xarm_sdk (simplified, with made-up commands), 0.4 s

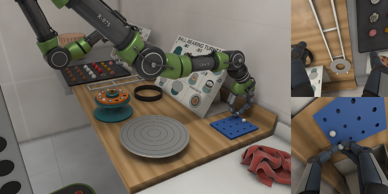R 730 -384 41, 0 0 -100, -86 50 0, 4, tips 0 -11 145, 12 12 147, -12 9 146. L 533 280 131, 0 -1 -100, 42 91 -1, 126, tips 0 86 139, 12 -85 140, -12 -85 140. Base. Camera -58 -837 522, 51 73 -45, 82 -57 0
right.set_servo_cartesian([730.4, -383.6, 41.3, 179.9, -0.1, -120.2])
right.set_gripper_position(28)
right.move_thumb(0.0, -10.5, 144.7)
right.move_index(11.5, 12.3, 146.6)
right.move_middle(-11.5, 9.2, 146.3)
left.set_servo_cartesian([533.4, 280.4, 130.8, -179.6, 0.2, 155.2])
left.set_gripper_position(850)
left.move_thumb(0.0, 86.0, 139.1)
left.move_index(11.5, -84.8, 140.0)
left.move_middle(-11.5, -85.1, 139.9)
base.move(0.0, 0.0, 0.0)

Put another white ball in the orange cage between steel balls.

right.set_servo_cartesian([656.3, -358.1, 69.5, 179.8, -0.1, -120.2])
right.set_gripper_position(0)
right.move_thumb(0.0, -3.5, 141.8)
right.move_index(11.5, 6.0, 144.4)
right.move_middle(-11.5, 4.1, 144.2)
left.set_servo_cartesian([533.0, 280.5, 131.0, -179.6, 0.2, 155.2])
left.move_thumb(0.0, 86.3, 139.0)
left.move_index(11.5, -85.4, 140.1)
left.move_middle(-11.5, -84.8, 140.6)
base.move(0.1, 0.0, 0.0)
